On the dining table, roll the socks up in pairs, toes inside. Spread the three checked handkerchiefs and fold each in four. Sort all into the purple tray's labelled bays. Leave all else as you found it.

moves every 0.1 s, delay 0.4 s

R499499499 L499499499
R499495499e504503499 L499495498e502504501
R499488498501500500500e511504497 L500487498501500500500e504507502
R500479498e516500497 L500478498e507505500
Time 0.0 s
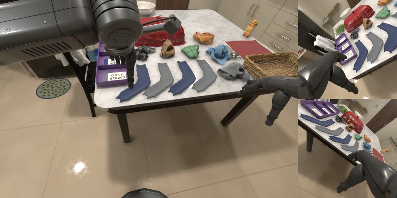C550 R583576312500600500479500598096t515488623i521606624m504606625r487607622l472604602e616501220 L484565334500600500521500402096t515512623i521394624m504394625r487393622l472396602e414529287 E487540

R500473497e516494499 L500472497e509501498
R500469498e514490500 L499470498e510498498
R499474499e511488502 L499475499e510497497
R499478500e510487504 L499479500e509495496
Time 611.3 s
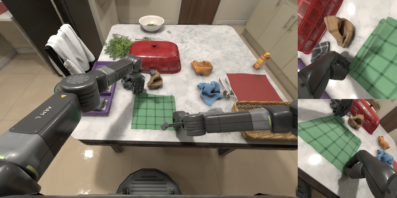C553 R532654323501600491491509599000t514547623i520553626m505549625r487546622l472549609e607575291 L481653376481586453468450420000t514449620i525447625m503445625r487451622l472449609e447574314 E500552

R499485509500501501500t501489502i501507501m500507501r500509500l500509500 L500496501506500497500t502520505i498492500m500494500r500492500l500490500
R499485514t500493501i500501499m500504500r500503500l500504500 L500497501505499497500i498496500m501498500r500496500l500495500
R500486519t500493501i500504500m500506500r500505500l500506500e498488506 L499497502505498498500t501512501i499493500m500494500r500493500l500492500
R500487525t500498500i500500499m500502500r500501500l500502500e496487508 L499497502505498498500t500503500i500498500m500498500r500497500l500497500
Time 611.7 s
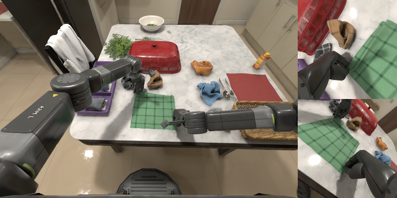C553 R532649324501600491492509599000t515545623i521554626m504551625r487552622l472554609e608573292 L482652377484591461465458416000t513453621i522444626m504443625r487445621l472444609e439574314 E500552

R500490528t500495500i500505500m500505500r500505500l500505500e495489508 L499497502505498498500t500503500i500495500m500495500r500494500l500494500
R499492528t500498500i500502500m500502500r500502500l500502500 L499497501504498498500t500501500i500497500m500497500r500497500l500497500
R499495527t500495500i500505500m500505500r500505500l500505500 L499496500504498498500t500502500i500496500m500496500r500496500l500496500
R500497526t500498500i500502500m500502500r500502500l500502500 L498494500505498498500t500502500e489494501
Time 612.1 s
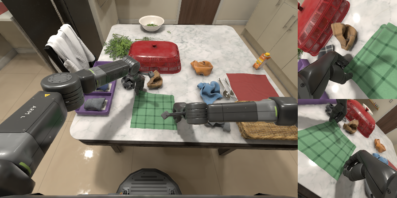C553 R532644332500600492492508599007t515536625i521558626m504558625r487558622l472560609e607568294 L482651379487594468466465412018t515471625i521438625m504438625r487438621l472436609e433573314 E500552

R500498527501500500500t500496500i500504500m500504500r500504500l500504500 L498492500505498499500t500503500i500498500m500498500r500497500l500497500
R499497528t500498500i500502500m500502500r500502500l500502500 L498491500505498499500i500498500m500498500
R499497528501500500500t500496500i500504500m500504500r500504500l500504500 L499490499504497498500t500503500i500498500m500498500r500498500l500498500
R499498527t500498500i500502500m500502500r500502500l500502500e489496509 L498490499504497498500i500498500m500498500r500498500l500498500
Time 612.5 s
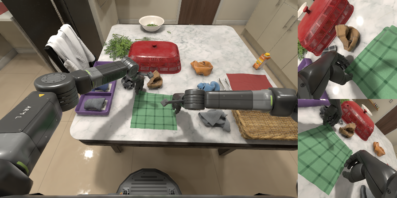C553 R532642342500600491492509599014t515532624i521562625m504562625r487562622l472564609e606566296 L483650380490596473467471410023t515472624i521434625m504434625r487434621l472432609e430573314 E500552

R500499525501500500500t500496500i500504500m500504500r500504500l500504500 L498491499505498498500t500502500i500498500m500498500r500498500l500498500
R500499523502500500500i500502500m500502500r500502500l500502500 L498492499505498499500
R500499521t500497500i500502500m500503500r500503500l500502500 L499494497504497499500t500501500
R500499519i500502500l500502500 L499494497504495499500
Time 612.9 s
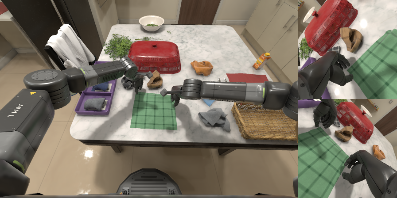C553 R532642354500600492492508599021t515529624i521565625m504565625r487566622l472568609e602566299 L482647380493597479470478407028t515475624i521432625m504432625r487431622l472429609e426570314 E500552

R500500517t501498500 L498496495505495499500
R499501515i500502500m500501500r500501500 L498496494505495499500
R499502513t500498500i500501500m500501500 L498496493505495499500
R499502512t500499500 L499497493504496499500
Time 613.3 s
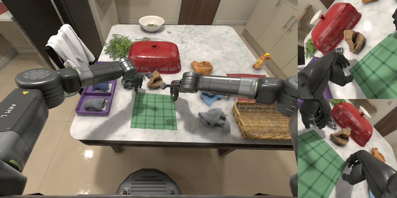C553 R532642364500600493492507599028t514526624i521568625m504569625r487569622l472571609e598565302 L482645380496599485474484405031t515476624i521430625m504430625r487429622l472428609e422569313 E500552

R500501507 L500498495503498499500
R500500502 L499499498501499499500
hold
L500499499
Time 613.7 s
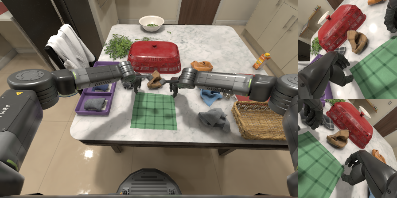C553 R532643371500600493492507599032t515524624i521570625m504570625r487570622l472572609e594566304 L481644378498600493481492402031t515476624i521430625m504430625r487429622l472428609e417569312 E500552

hold
hold
R496505501502498500500 L501505499502502500500
R492511503503496500500e493504503 L502512499504505500500t500499500r500501500l500501500
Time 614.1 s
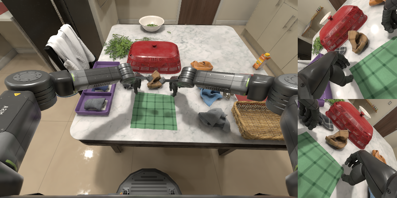C553 R532643372500600494492506599032t515524624i521570625m504570625r487570622l472572609e594567304 L481644378499600493482493402031t515476624i521430625m504430625r487429622l472428609e416569312 E500552

R491514503504495500500 L502515499505506499500i500501500m500501500
R493512502505495500500 L502513499504505499500
R496511500 L501511498503503499500e501505499
R498510499 L501510498
R499509499501500500500 L500508499501501500500
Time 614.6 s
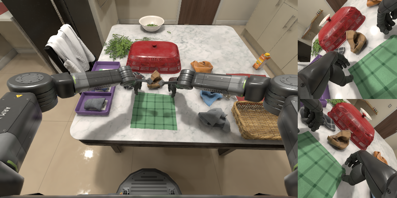C553 R530647373500600496488504599032t515524624i521570625m504570625r487570622l472572609e592568305 L482647378499600497478497403031t515476624i521430625m504430625r487430622l472428609e416570311 E500552

R500508499 L500508499501500500500
R499506499501500500500 L500506499
R499505499 L500504499501500500500
R500503499 L500502499
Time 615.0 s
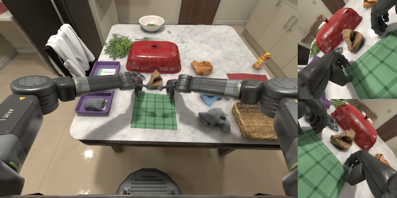C553 R529652374500600500485500599032t515524624i521570625m504570625r487570622l472572609e590571305 L483652378500600500474500404029t515476624i521431625m504431625r487430622l472428609e417573310 E500552

hold
R500499499
R500499499501500500500
hold
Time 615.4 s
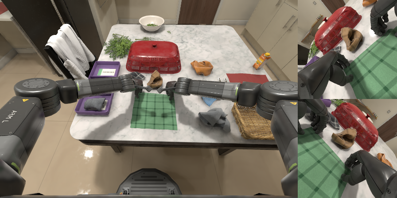C553 R529654374500600501485499599032t515524624i521570625m504570625r487570622l472572609e590573305 L483654378500600501474501404029t515476624i521431625m504431625r487430622l472428609e417575310 E500552

hold
hold
Rt500502500i500499500m500499500r500496500l500496500 Lt500497500i500501500r500505500l500504500
R500500499t500507499i500496499m500498499r500494500l500494500 L500501499t501491498i500504499m500502499l500505500
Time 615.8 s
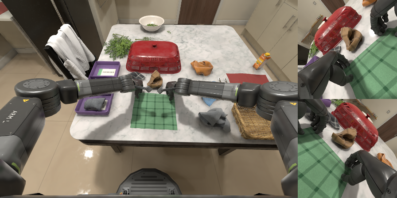C553 R529655374500600502485499599032t515523624i521570625m504570625r487570622l472572609e590573304 L483654378500600501474501404029t515475624i521431625m504431625r487430622l472428609e417575310 E500552

R500501499t500502500i500499500m500499500r500497500l501497500 L500502499t501485496i500507498m500504499r500505500l500505500
Rt500506499i500497500m500498500r500497500l501497500 L499503499i500507498
Rt500498500i500500501m500499500r500503500l500503500 Lt500494499i500504500r500502500
Rt500497501 Lt500501501i500500501r500502500l500502500
R500501499i500501500 L499502499t500504502m500500501
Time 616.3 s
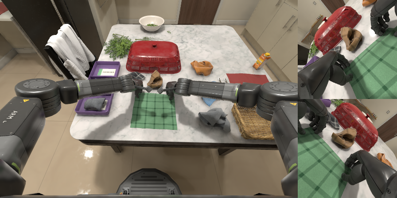C553 R529655374500600502485498599026t515527624i521568625m504569625r487566622l472568609e590573305 L483655378500600501474501404022t515470623i521433625m504432624r487435622l472432609e417575310 E500552

Rt500496501m500501500 Lt500504502r500502500l500503500
R500502499t500501500i500497499m500500501r500496500l500496500 Lt500504501i500498501m500500501l500501500
Rt501505499i500495499m500499500r500493500l500493500 Lt499505501i500497501r500499500l500499500
Rt501510498i500493499m500497499 Lt499507502i500496501m500499501r500496500l501496500
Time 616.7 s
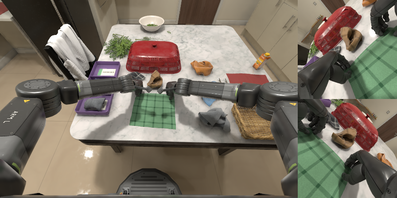C553 R529655374500600502485498599026t515527624i521568626m504568625r487569622l472570609e590574305 L483655378500600502474502404011t516463622i521439624m504435624r487438622l472436609e417576310 E500552

R500501499t501510498 Lt499507502r500495500l501495500
Rt501513496i499493498m500496499r500498500 Lt500503501r500501500l500501500
Rt501511496i499493498m500496499r500498500l500498500 L499503498t500498500i500501500m500501500r500504500l500504500
R500500499t501506498i500496499r500498500 Lt500494498i500504499
R500500499t500499501m500499500r500498500 L499502498t501494498
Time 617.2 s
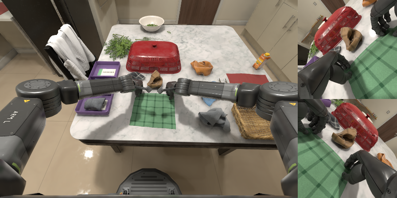C553 R529655374500600502485499599019t515531623i521563625m504567625r487563622l472564610e590574305 L483655378500600502474502404014t515466623i521438624m504435625r487437622l472435609e418576310 E500552

R500501499t500496502i500501501m500500501l501498500 Lm500501500r500501500l500501500
Rt499495502i500502501r500498500 Lt500499500r500501500
R500501499t499495502l500498500 L499502498t500501501i500500501
Rt499495502i500503502r500498500 Ll500501500
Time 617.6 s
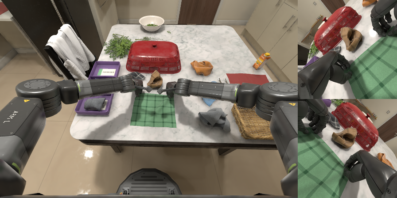C553 R529655374500600502485498599002t516542620i520557623m504562624r487560622l472562609e590574305 L483655378500600502474502404013t515465623i521437624m504436625r487439622l473437609e418576310 E500552

Lt500502501r500501500
Rt500495501l500499500 L499503498r500502500l500502500
Rt500496501 Lt500499500i500501500m500501500
Rt500496501i500504501r500503500l500502500
Ri500503501m500501501r500502500 Lt500493498i500504499m500503500
R500501499t500502500i501500500m500499500r500499500l500499500 Lt501487495i500507498m500504499
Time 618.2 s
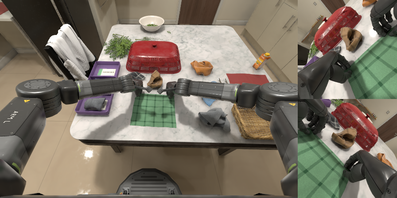C553 R529655374500600502485498599008t515537623i520557624m504562625r487557622l472559609e590574305 L483655378500600502474502404009t516462623i521440624m504437625r487441622l472439609e418576310 E500552

Rt501507498i500497499m500498499 Lm500504499r500501500l500501500
Rt501510497i500495499m500497499 Lt501492498
Rt501515494i499492497m500496498r500499500 Lt502486494i500508497m500504499r500501500l500501500
R500501498t501515494i500491497m500495499r500499500 Lt502485494i500509497r500501500l500501500
Rt503520491i499488495m500494498l500499500 Lt502480490i499513495m501506498r500501500l500501500
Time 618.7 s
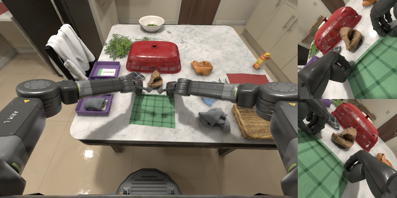C553 R529655374500600502485498599008t515537623i521557624m504562625r487558622l472559610e590574305 L483655378500600502474502404001t516457621i521443624m504440624r487442621l472440609e418576310 E500552

Rt503521490i499487495r500499500 Lt502479489m501506498r500501500l500501500
Rt503522489i499485494m500495498r500498500l500498500 Lt502478489i499514495m500507498r500501500l500501500
Lr500501500
Ri500484494r500498500l501498500 L498502499t503478489i500515495r500501500l500501500
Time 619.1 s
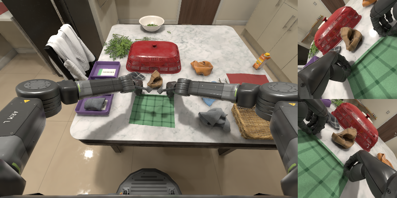C553 R529655374500600502485498599000t516543621i521555624m504558624r487556622l472558609e590574305 L483655378500600502474502404000t516456622i521442624m504441624r487443621l472441609e418576310 E500552

Rt503522489 Lt503477488i500516494m501507497r500502500l500502500
Ri499483493m501496499r500498500l500498500 Li499516494
hold
Rt503522489m501494498 Lt502476488
Rl500499500 Lm500507497
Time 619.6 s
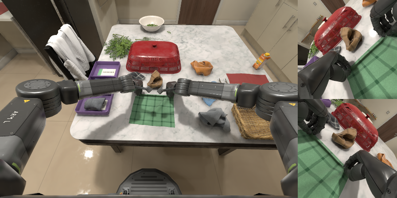C553 R529655374500600502485498599000t515545621i522555625m504555623r487554622l472556610e590574305 L483655378500600502474502404000t516456622i521442625m503442624r487445621l472443609e418576310 E500552

Rr500499500
R500500498 L498501498500500500500
R500498497499501500500 L498498497500501500500
R500494495499502500500 L498495496
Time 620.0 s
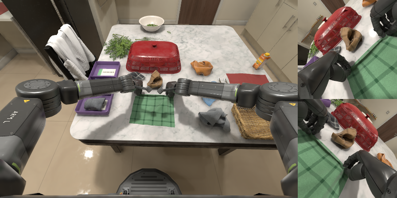C553 R529655374500600502485498599000t516546621i525554625m505556624r487552622l472554610e590574305 L483655378500600502474502404000t516456622i520442625m504442624r487446621l472444609e417576310 E500552

R499491494 L498492495500501500500i500517493m501507497r500501500l500501500
R499489493500502500500 L499489494500501500500
R500489492 L499489493500502500500
R500488492 L499488492
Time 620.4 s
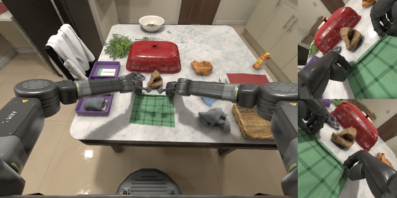C553 R529654373500600501486499599000t515547621i525554625m505556624r487551622l472553610e591574304 L482654377500600502473502404000t516455622i520442625m504443624r487446621l472444609e416575309 E500552

R499487491501501501500 L498488490501501500500
R498486489502501501500 L499486489
R498485486 L498486487501500499500
R499485485501500500500 L499485486502500499500
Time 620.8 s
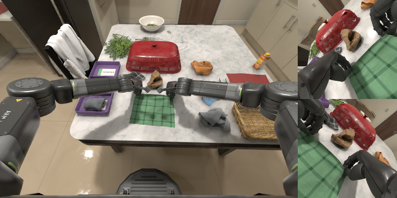C553 R529650370500600501488499599000t515547621i525554625m505556624r487551622l472553609e593572303 L482650374500600502471502404000t517455622i522442625m505443624r487447621l472445609e413573309 E500552

R498486485502499500500 L498487485
R498487486e507494497 L499487486502500500500e490494497
R498487486503500500500e507495497 L499487487503500499500e490494496
R499488487504500500500e507497496 L499487487504500499500
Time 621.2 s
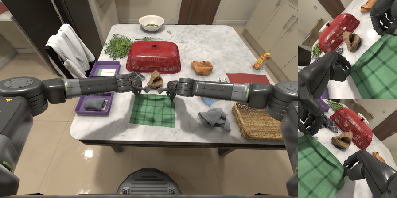C553 R528645365499600503489497599000t515547621i525554625m505556624r487551622l472553610e597570302 L481645370501600504471504405000t517455622i522442625m505443624r487447621l472445609e408572307 E500552

R499488486504500501500e507499495 L498488487504500499500
R499490486504500501500 L498490487503500499500
R499492487504500500500 L498493487503500499500
R498496487505500500500 L499496487505500498500
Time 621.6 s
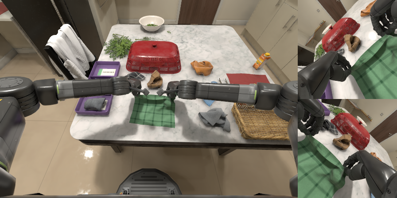C553 R528640361499600507488493599000t515547621i525554625m505556624r487551622l472553610e599569300 L481640365502600507471508405000t517455622i522442625m505443624r487447621l472445609e405570306 E500552

R498498487506500501500 L498498488507500498500
R499501486507500501500 L498501487507500498500
R499502486508500501500 L498502487507500498500
R499504485508500501500 L499504487508500498500
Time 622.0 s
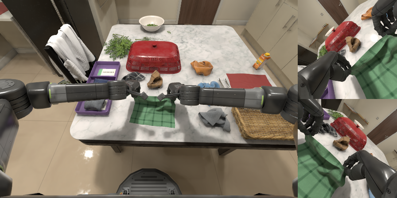C553 R527637355498599514488486598000t515547621i525554625m505556624r487551622l472553609e603569298 L480637360504599514471515405000t517455622i522442625m505443624r487447621l472445609e399571303 E500552

R499505486508500501500 L498505487508500497500
R499504490506500501500e501508495 L499504490506500498500
R499502495e500503499 L500502495
R500500499501500500500e499500501
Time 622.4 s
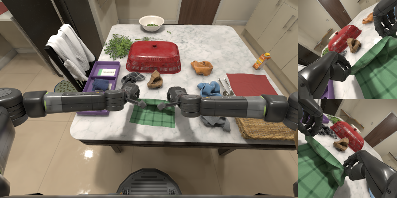C553 R527637351497597523488477597000t515547621i525554625m505556624r487551622l472553610e604573295 L480637356507597523472524407000t517455622i522442625m505443624r487447621l472445609e397574300 E500552

R500500499 L500500499
hold
hold
hold
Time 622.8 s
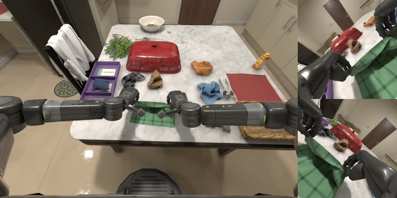C553 R527639348496595530489470595000t515547621i525554625m505556624r487551622l472553609e605576293 L480639354509595530472531409000t517455622i522442625m505443624r487447621l472445609e395579297 E500552

R500496496502502500500 L499495496501499499500
R501493493503503500500 L499492493503499499500e497499498
R500492491504503501500 L498493491504498499500e497500497
R500494491504503500500 L499494491503498499500
R500497491504504500500 L499497490503498499500
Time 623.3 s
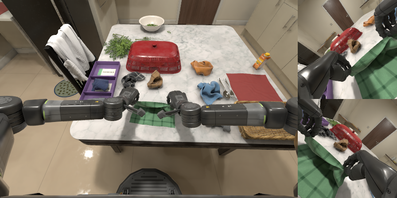C553 R527639348496595530489470595000t515547621i525554625m505556624r487551622l472553609e605576293 L480639353509595529472531409000t517455622i522442625m505443624r487447621l472445609e395579297 E500552

R500499491504504500500 L499498491503498499500
R500502490505502500500 L498501491505498499500
R500504490506500500500 L499504490506499499500
R500507489506500500500 L499508489506500498500
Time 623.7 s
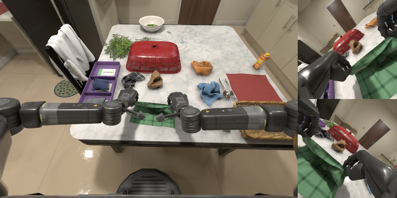C553 R527636345497594535493465593000t515547621i525554625m505556624r487551622l472553609e605578292 L479636350510594534475535410000t517455622i522442625m505443624r487447621l472445609e393579296 E500552

R499509489506500501500 L499510489506501498500
R498511489506500501500 L498511490506500498500
R499512490507500500500 L498511490506500499500
R499511491506500500500e495511497 L499511491506500499500
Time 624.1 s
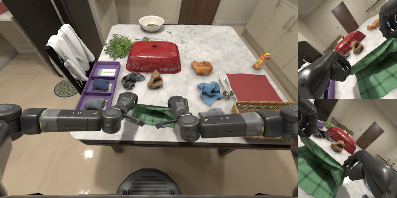C553 R527638342498591542495458591000t515547621i525554625m505556624r487551622l472553609e605581291 L479638347510591540478542412000t517455622i522442625m505443624r487447621l472445609e393583293 E500552

R499511491505500500500e496509497 L499511492506500499500
R500511492505500500500e496510496 L499511493505500499500
R500511493505500500500e496511495 L499511493505500499500
R499511493505500501500e495511496 L499512493505500498500
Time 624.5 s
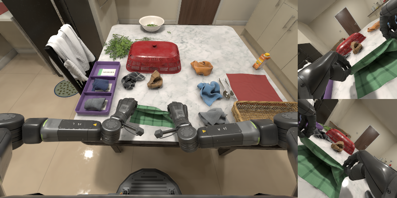C553 R526643338498586551496449586000t515547621i525554625m505556624r487551622l472553609e603588288 L478643343513586549478550416000t517455622i522442625m505443624r487447621l472445609e392589288 E500552

R499511494505500501500 L499511493504500498500
R500507496 L500506496
L500502498501500500500
hold
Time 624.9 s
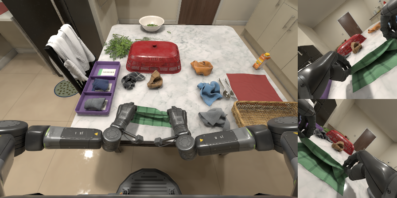C553 R526647335497582557496443582000t515547621i525554625m505556624r487551622l472553610e601592287 L478647340514582555480557420000t517455622i522442625m505443624r487447621l472445609e392594285 E500552

hold
hold
hold
hold
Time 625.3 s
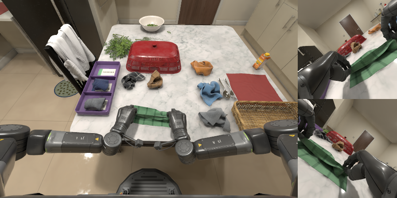C553 R526649334497581559496441581000t515547621i525554625m505556624r487551622l472553609e601593286 L478649339515581557480559422000t517455622i522442625m505443624r487447621l472445609e393595284 E500552

R501499500
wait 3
R501492503499501500500 L501492504499500500500
R501485507498501499500 L501485508498500501500e499489509
R501482509497501499500 L501481510497500501500
R500483509497500500500 L501482510497500501500
R500482509497501500500 L501482510497500501500
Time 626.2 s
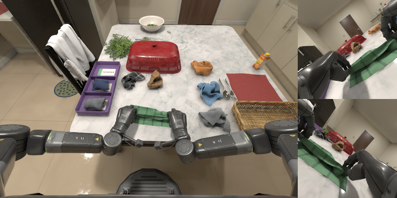C553 R526649334497581558496441581000t515547621i525554625m505556624r487551622l472553609e601593286 L478649340515581557480558421000t517455622i522442625m505443624r487447621l472445609e393595284 E500552

R501481508497501500500 L501482510497500501500
R501481509496500500500e503485508 L501482509496500501500
R501481509495500500500 L501481509496500501500
R501481510495500500500 L501480510496500501500
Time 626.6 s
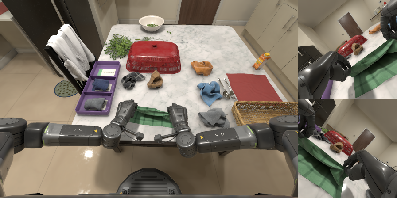C553 R526641338498584555497445584000t515547621i525554625m505556624r487551622l472553609e603589288 L479641344514584553479555419000t517455622i522442625m505443624r487447621l472445609e392590288 E500552

R501481510496500500500 L501481510495500501500e501483511
R501483509496500499500 L501483509495500502500e502483511
R501485509495500499500 L501485509496500502500e502485510
R501487509495500500500 L501487509496500501500
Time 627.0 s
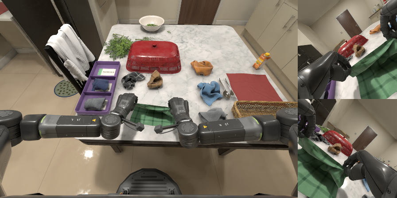C553 R527634342499587549498451587000t515547621i525554625m505556624r487551622l472553609e604583290 L479634348513587548478550416000t517455622i522442625m505443624r487447621l472445609e392585291 E500552

R501489509495500500500 L501490509495500501500
R501492509495500500500m500493497 L501491509495500501500
R501493509496500500500 L501493509496500501500
R501496505 L501495505
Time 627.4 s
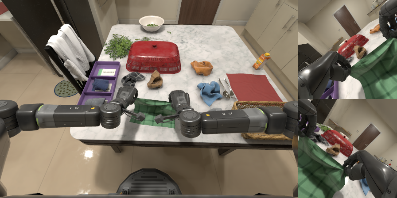C553 R527629345499590544497456590000t515547621i525554625m505556624r487551622l472553609e605579292 L479629351511590543477544413000t517455622i522442625m505443624r487447621l472445609e392580294 E500552

R500497501499500500500 L500497501499500500500
Rt504521489i494484493
hold
R500499499i496483493l500499500
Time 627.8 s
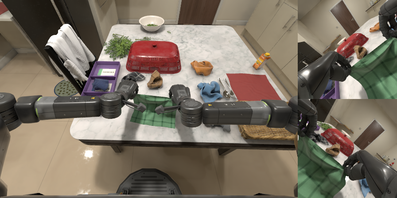C553 R528626349499593538497462592000t515547621i525554625m504556624r487551622l472553609e605575294 L480626355510592537477538410000t517455622i522442625m505443624r487447621l472445609e393575297 E500552

Rt506521489r500499500
Ri501482492
R501500500 L499500500t502477488
R501502503499500500500 L500502503499499501500
